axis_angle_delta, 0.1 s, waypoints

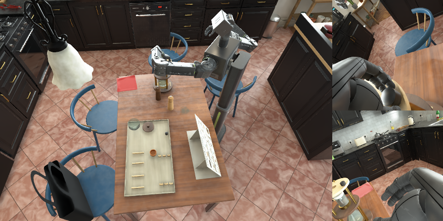R 301 -342 448, 8 86 -50, 100 -9 0, 27, tips 13 20 105, 18 59 106, 3 59 106, -11 60 102, -23 61 92. L 460 104 347, 0 2 -100, 28 96 2, 24, tips 11 -22 104, 20 -58 105, 5 -58 105, -8 -36 47, -18 -35 43. Base. Camera -268 1220 1516, 32 -49 -81, -84 -55 0

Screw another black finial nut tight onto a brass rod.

right position: 0.0 0.0 0.0; rotation: -0.82 -0.30 -0.48 0.1; gripper: 2.8; thumb: 0.0 -0.1 0.0; index: 0.1 -0.1 0.0; ring: 0.0 -0.1 0.0; little: 0.0 0.0 0.0
left position: 0.0 -0.1 0.1; rotation: -0.01 -0.01 1.00 46.8; gripper: 2.8; thumb: 0.0 0.2 0.0; index: 0.0 -0.1 0.0; middle: 0.0 -0.1 -0.1; ring: 0.0 0.0 0.0; little: 0.1 0.1 0.1
base: 0.0 0.0 0.0
